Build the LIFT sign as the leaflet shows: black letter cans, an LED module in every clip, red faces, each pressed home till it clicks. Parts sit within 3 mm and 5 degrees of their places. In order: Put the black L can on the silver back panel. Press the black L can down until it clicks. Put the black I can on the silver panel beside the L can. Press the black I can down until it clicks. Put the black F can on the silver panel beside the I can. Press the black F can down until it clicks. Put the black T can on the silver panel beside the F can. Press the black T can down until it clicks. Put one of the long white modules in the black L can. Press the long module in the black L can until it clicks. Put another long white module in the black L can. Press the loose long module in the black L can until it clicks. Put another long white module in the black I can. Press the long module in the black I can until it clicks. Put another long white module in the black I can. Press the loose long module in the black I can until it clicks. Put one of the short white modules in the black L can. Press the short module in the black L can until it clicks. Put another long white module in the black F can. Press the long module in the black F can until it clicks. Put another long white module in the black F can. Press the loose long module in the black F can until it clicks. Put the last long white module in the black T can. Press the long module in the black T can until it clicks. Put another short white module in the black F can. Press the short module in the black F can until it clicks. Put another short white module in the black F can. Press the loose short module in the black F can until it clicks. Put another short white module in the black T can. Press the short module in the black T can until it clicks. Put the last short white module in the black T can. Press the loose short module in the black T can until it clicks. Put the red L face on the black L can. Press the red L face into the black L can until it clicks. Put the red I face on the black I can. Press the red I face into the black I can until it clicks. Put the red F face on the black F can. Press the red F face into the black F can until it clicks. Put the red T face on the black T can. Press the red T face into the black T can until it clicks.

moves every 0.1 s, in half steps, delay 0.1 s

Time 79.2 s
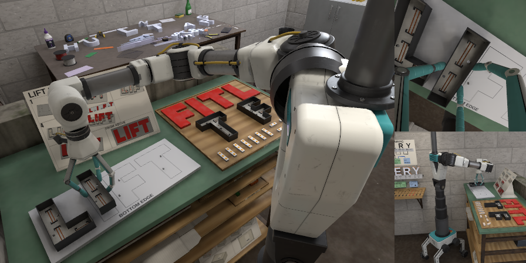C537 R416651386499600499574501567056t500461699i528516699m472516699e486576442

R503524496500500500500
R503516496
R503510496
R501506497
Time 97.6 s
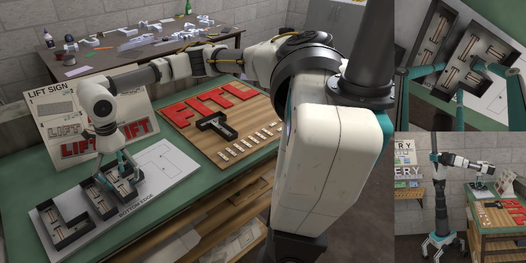C537 R432654395501600500574499567057t500461699i529516699m471515699e499578452

R501510497
R501506497
R501504497
hold
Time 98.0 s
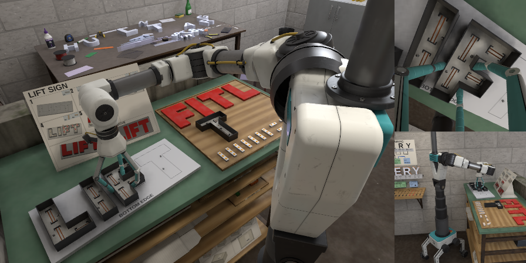C537 R432656395500600500574499567057t500461699i529516699m471515699e499579452

R501500497
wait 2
R501498497500500500500t500514498i491489498m507490498
Rt500499500i500500501m500500501
Ri501500500m499500500
Rt500499500i501500500m499501500
Rt500499500i502500500m498501500
Rt500498500i503501500m497501500
Rt500496500i504502500m496501500
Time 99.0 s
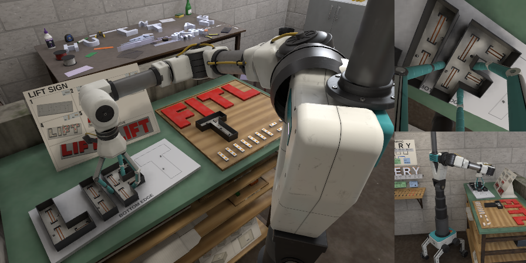C537 R432657395500600500574499567062t500458699i530518699m470517699e499579452

Rt500497500i504502500
Rt500499500m498501500
R503498496t500502500i503502500m496503500
R503494496t500503500
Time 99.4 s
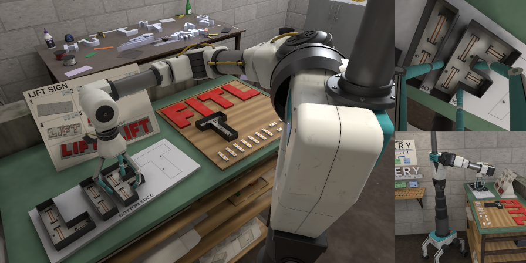C537 R432657395500600500574499567069t500455699i534520699m466518699e499579452

R503486496
R502474499m499501500
R502466499m500501500
R501466497t500505500i495498500m505498500
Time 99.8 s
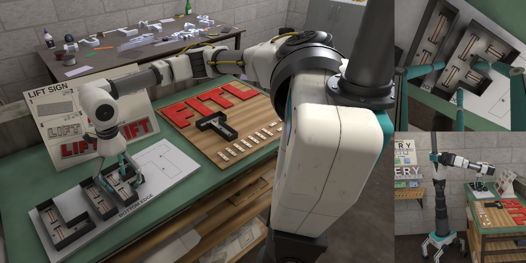C537 R432655395500600500574500567072t500457699i536521699m463520699e499578453

R500476496t500511500i491495500m510495500
R497486495500502500500t500502500i497498500m503498500
R496494493t500502500i497498500m503498500
R496496493t500503500i498499500m503499500
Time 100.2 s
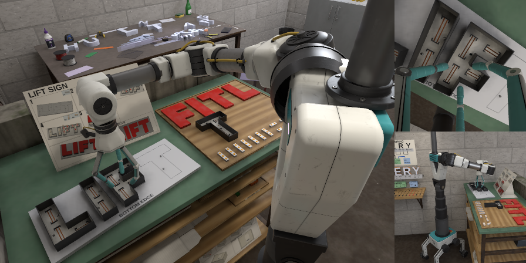C537 R431651395500600500574500567058t500463699i530518699m469517699e499577452

R499498494500502500500t500503500
Rt500502500i498499500
R501502497i500500501
R501506497t500502500i498499500m502498500
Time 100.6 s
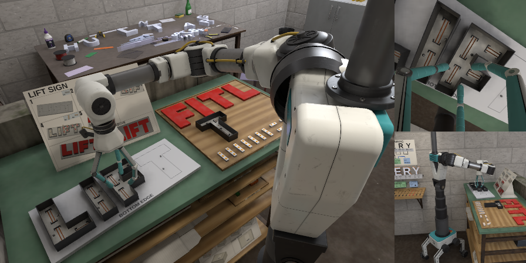C537 R431651395500600500575500566052t500466699i528516699m473516699e498577452

R501510497i499499500m500499500
R501514497i497498499m503498499
R502518499i500500501m499501500
R502522499i500500501
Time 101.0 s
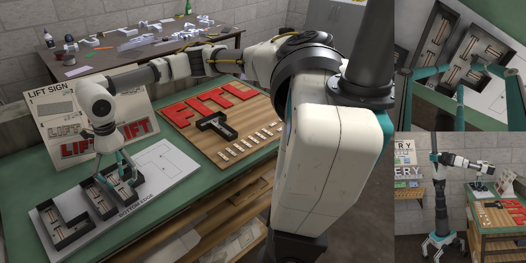C537 R431652395500600500575500566049t500468699i527516699m473515699e498578452

R501526497
R501528497i501500501
R502528499
Rt500502500i499498501m501499501
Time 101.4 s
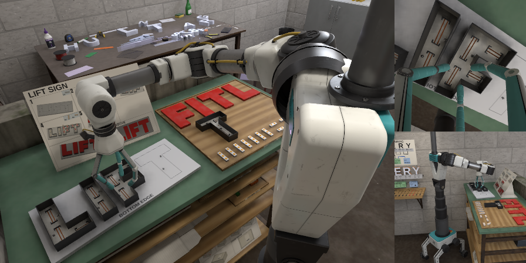C537 R431653394500600501575499566050t500469699i527517698m473516698e498578451

hold
hold
R504518498t500501500
R504508500t500498500i501499501m499500501
R508490503498502501500t500491501i508503502m493504502
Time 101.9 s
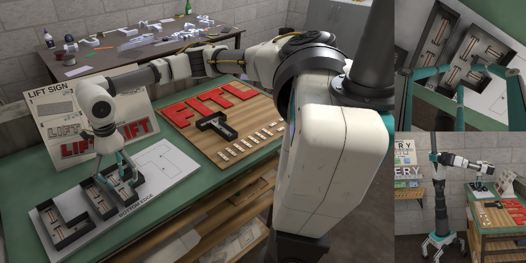C537 R431653395500600501575499566049t500469699i527516698m473516698e498578451

R514474511498508501500t500486500i512506501m488507501
R527468527498518501500t500487500i514508501m487508501
R541472542500526500500t500494500i507504500m493504500
R556484560500536500500t500499500i502501500m499501500
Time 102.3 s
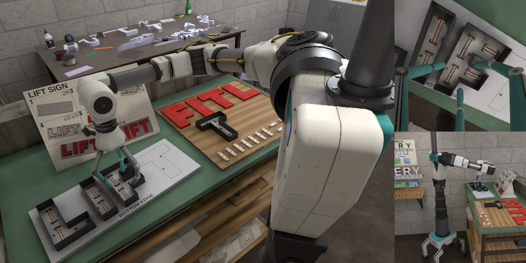C537 R433650397500600500579500561077t500455699i539522699m461522699e503576455

R563492570500542500500
R568496576500546500500
R569498578500548500500
R569498578500548500500
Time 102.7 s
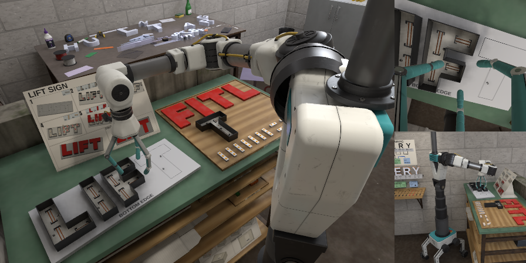C537 R443648410500600500592500540078t500455699i540523699m461523699e517574464

R569498578500548500500
R569498578502548499500e594466532
R568498576502548499500e594464528
R568496576501548497500e594464523
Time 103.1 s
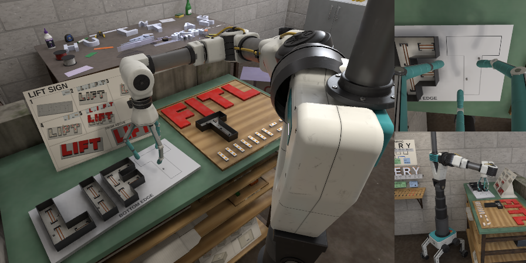C537 R455649424499600500599501512078t500455699i540523699m461523699e534569470

R568498576499548498500e596468518
R569498578500548500500e597468513
R569498578500548500500
R569496578500548500500
